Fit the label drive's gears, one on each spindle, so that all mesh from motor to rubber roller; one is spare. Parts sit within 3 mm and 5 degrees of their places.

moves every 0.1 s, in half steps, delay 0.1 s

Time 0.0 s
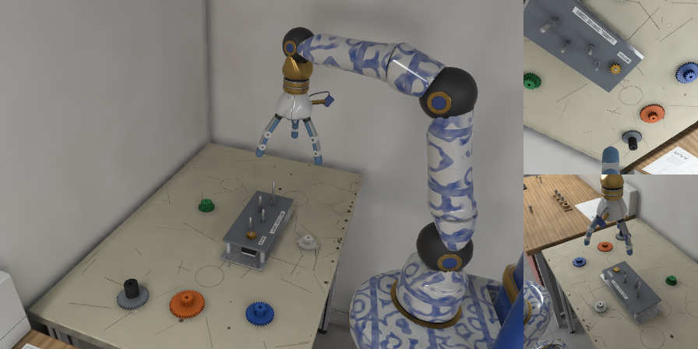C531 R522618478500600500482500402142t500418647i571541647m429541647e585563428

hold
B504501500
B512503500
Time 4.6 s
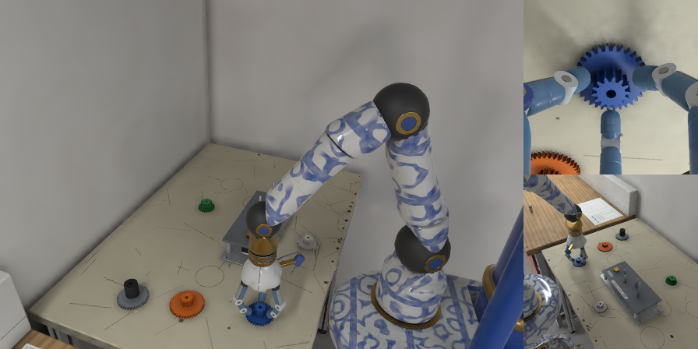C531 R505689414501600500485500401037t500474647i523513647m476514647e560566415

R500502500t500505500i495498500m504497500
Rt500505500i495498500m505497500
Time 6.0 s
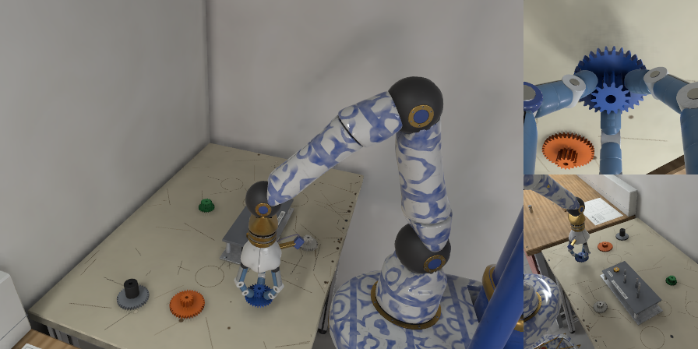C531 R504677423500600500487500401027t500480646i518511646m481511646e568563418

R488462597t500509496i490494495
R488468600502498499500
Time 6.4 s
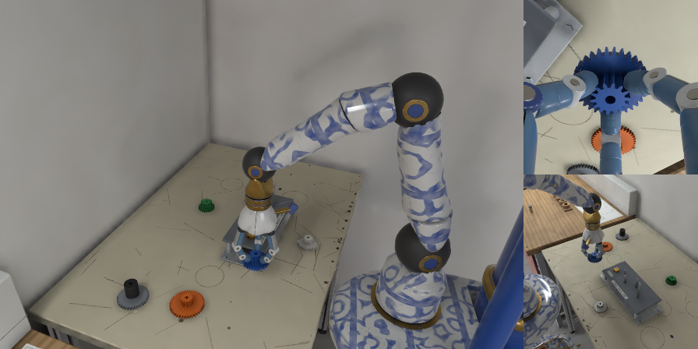C531 R502670441500600500488500401026t500480646i518510646m481511646e568563422

R488472600
R488472600500498500500
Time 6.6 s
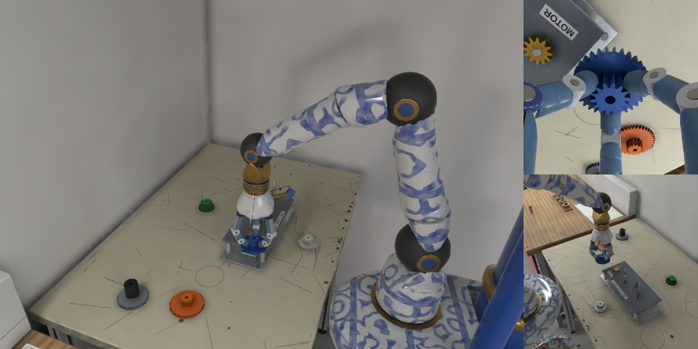C531 R500666454500600500488500401026t500480646i518510646m481511646e565565425

R489472594e471512518
R488476587
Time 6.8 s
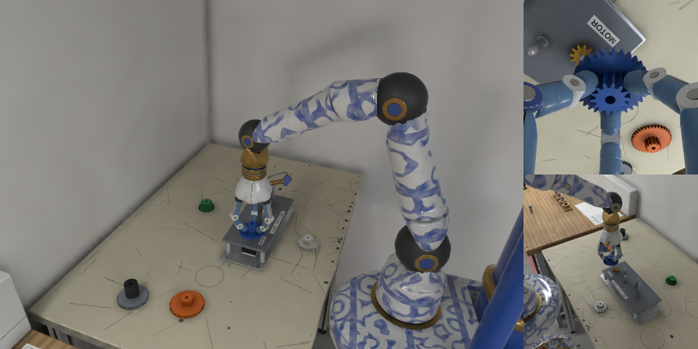C531 R499664462500600499489499401026t500480646i518510646m481511646e564565426

R491484573
R493492559
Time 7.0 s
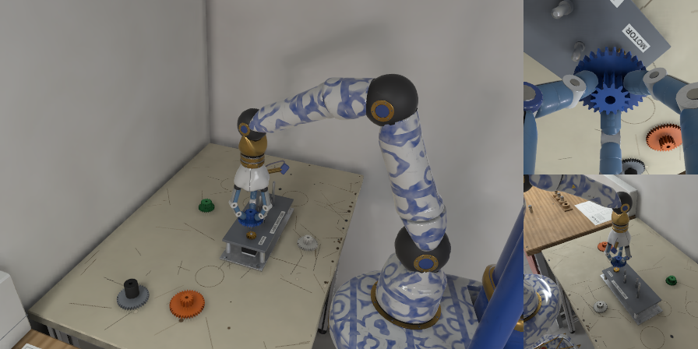C531 R498662471500600499489499401026t500480646i518510646m481511646e560567428

R497506537
R497516517503498500500
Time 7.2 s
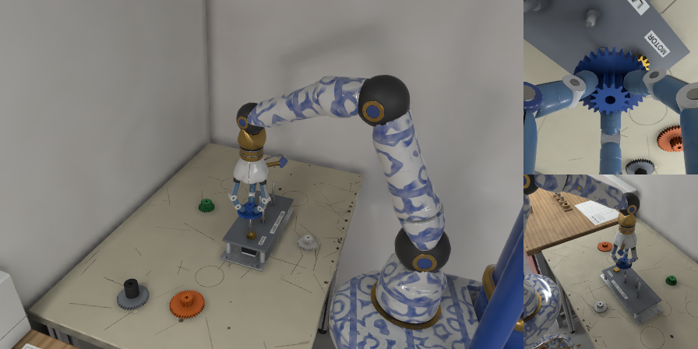C531 R497661476500600499489499401026t500480646i518510646m481511646e558568431

R499514506
hold
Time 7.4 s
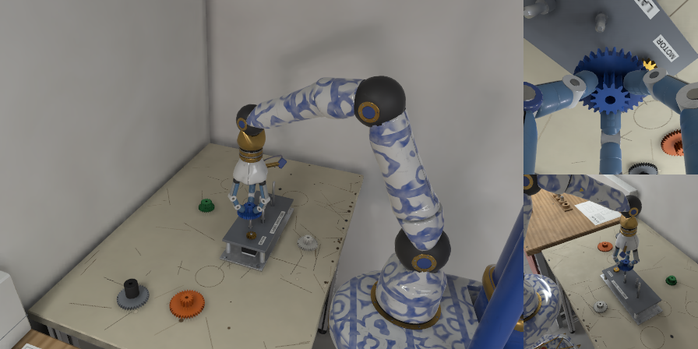C531 R497664478500600500490500401026t500480646i518510646m481511646e556569432

Rt500508497i491495496m510492495
hold
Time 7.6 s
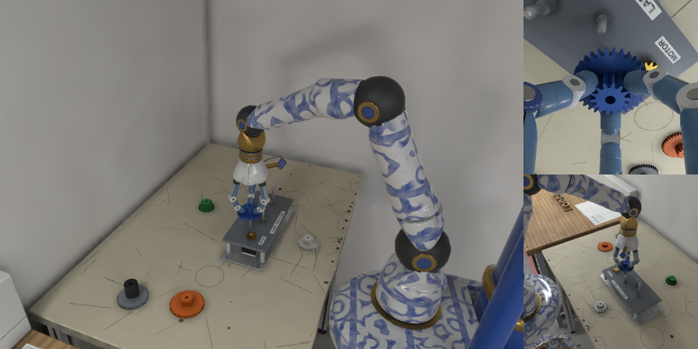C531 R497664478500600500490500401026t500480646i518510646m481511646e556569432

hold
R503504500501498502500
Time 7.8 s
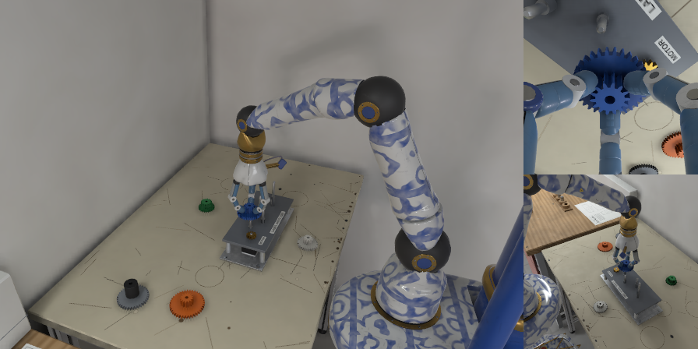C531 R497664478500600500490500401026t500479646i518511646m481510646e556569432

R504506502501496502500
R504508502501496502500
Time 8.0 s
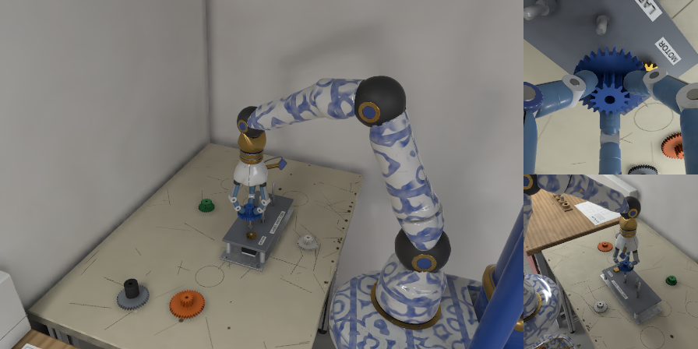C531 R498665478500600501491501400026t500479646i517511646m481510646e557569432

R501510502
R500510500
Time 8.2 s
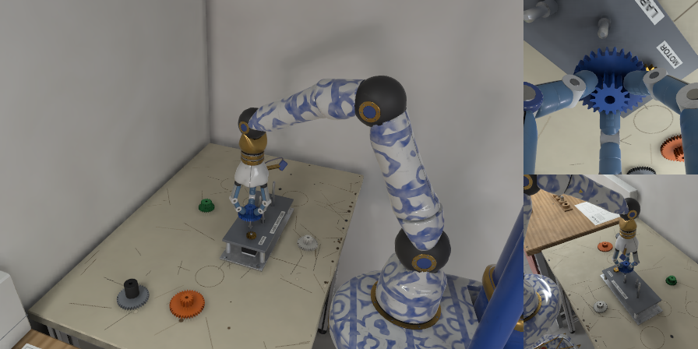C531 R498665478499600501492501400026t500479646i517511646m481510646e557569432

R500510500
R502510499
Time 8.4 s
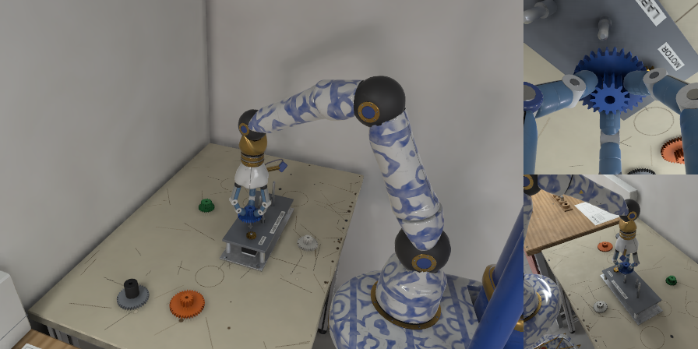C531 R498667478499600501492501400026t500479646i517511646m481510646e556569432

R502512499
R500512500t500509496i492494496
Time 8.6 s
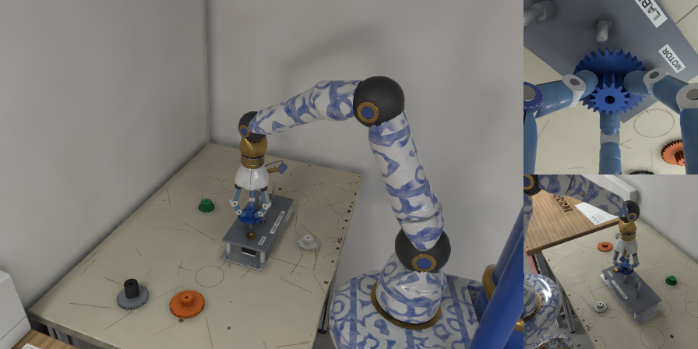C531 R498668478499600501492501400026t500479646i517511646m481510646e556569432

R498510501
R500510500
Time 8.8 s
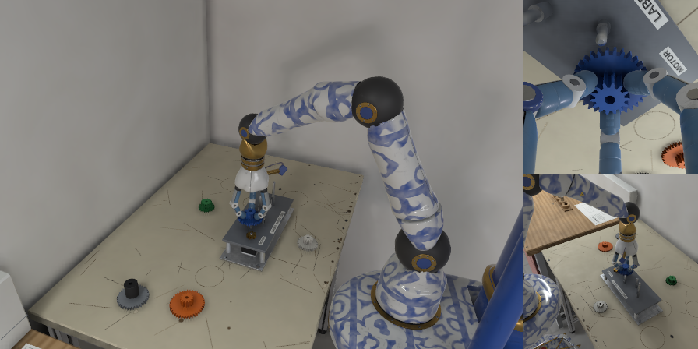C531 R498669478499600501492501400026t500480646i518510646m481510646e555569432

R500510500
R500512500
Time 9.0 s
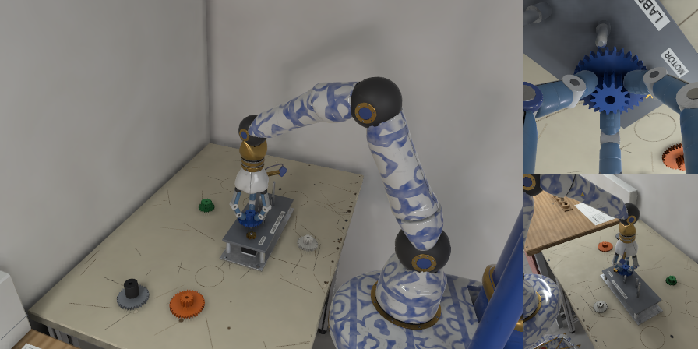C531 R498670478499600501492501400026t500480646i518510646m481510646e555570433

R500512500
R500510500
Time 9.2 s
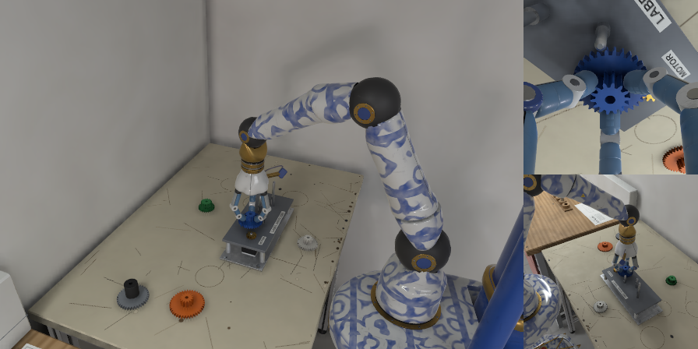C531 R498672478499600501492501400026t500480646i518510646m481510646e554570433

R498510501
R498510501
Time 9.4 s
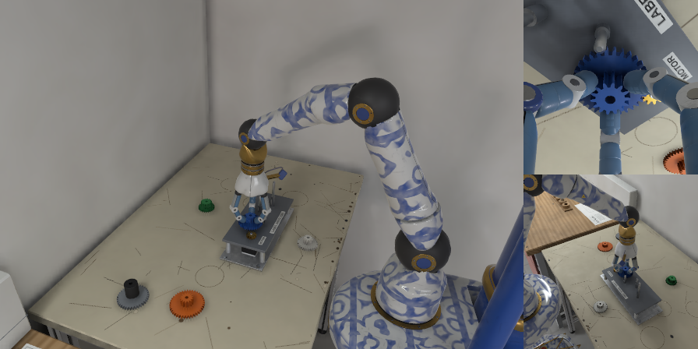C531 R498673478499600501492501400026t500480646i518510646m481510646e554570433

R500510500
R500510500
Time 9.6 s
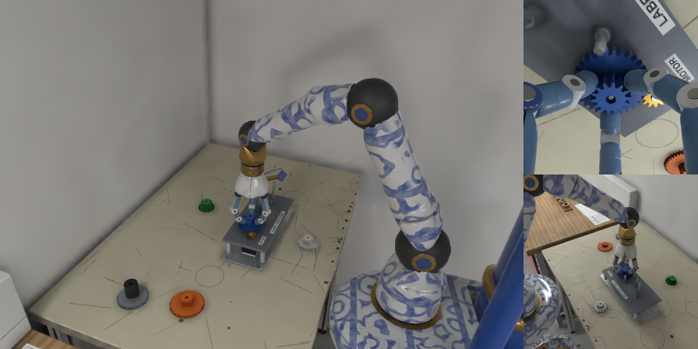C531 R498674478499600501492501400026t500480646i518510646m481510646e553570433

R500512500
hold
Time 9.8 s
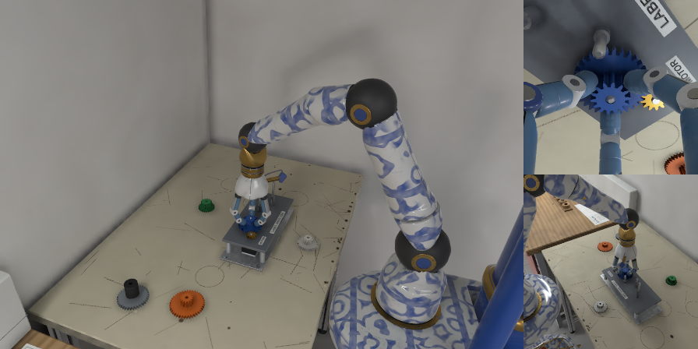C531 R498675478499600501492501400026t500480646i518510646m481510646e553571433

hold
Rt500508497i492496497m509493495
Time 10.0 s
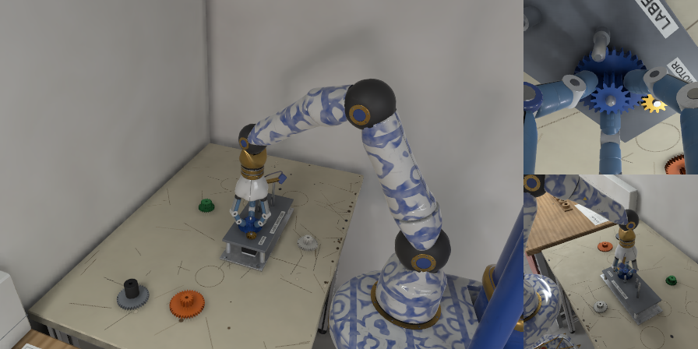C531 R498676478499600501492501400027t500479646i518511646m481511646e553571434

Rt500503499i496498499m504497498
R500498500t500499500i501500500m499500500
R500492500i501500500
R500476500500502500500t500499500i502501500m499501500
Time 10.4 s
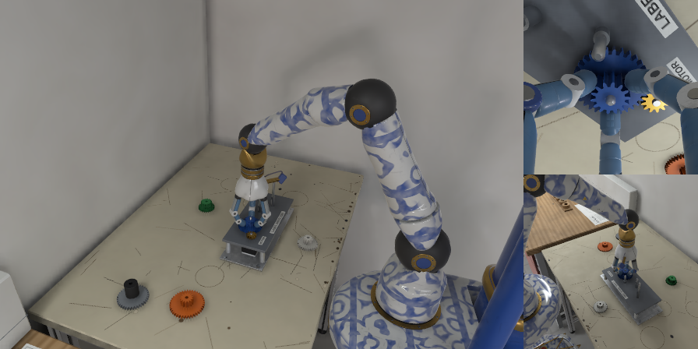C531 R498675478499600501492501400029t500478647i519511646m480511646e553571433

R503460500t500498500m498501500
R517452500500506500500t500496500i503502500m497502500
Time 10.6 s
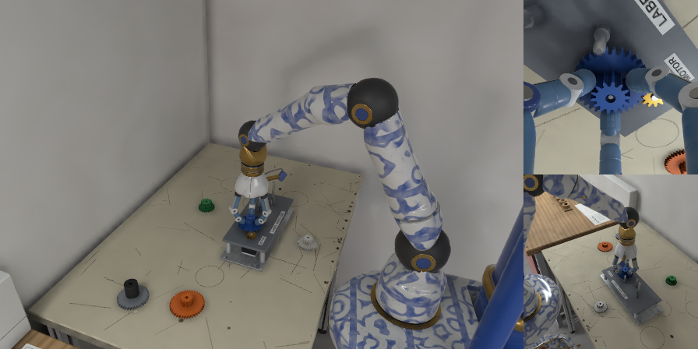C531 R498672478499600501491501400030t500478647i520511646m479512647e554570433

R536454502500508500500t500490500i508505500m492505500
R562476500500510500500t500491500
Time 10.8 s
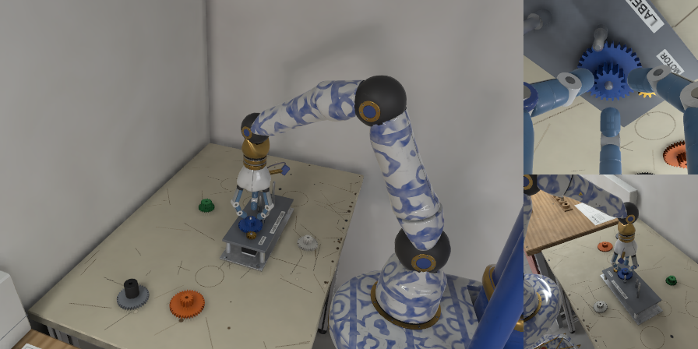C531 R500667478499600501489501401035t500475647i522512646m478513647e557569432

R584500501499512498500
R597524502499512498500i503502500
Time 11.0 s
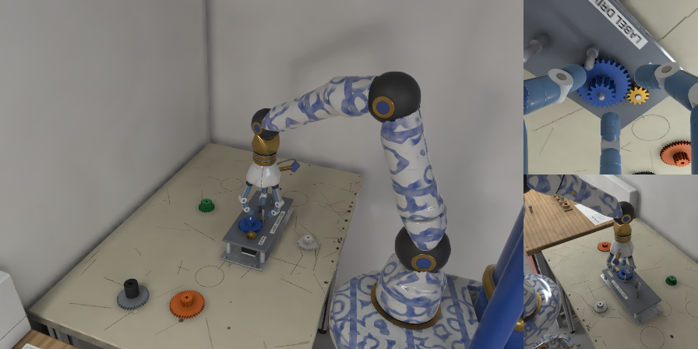C531 R508665478499600501485501401047t500468647i527515646m472516647e562566431

R600540500499514498500t500499500
R600546500499514498500
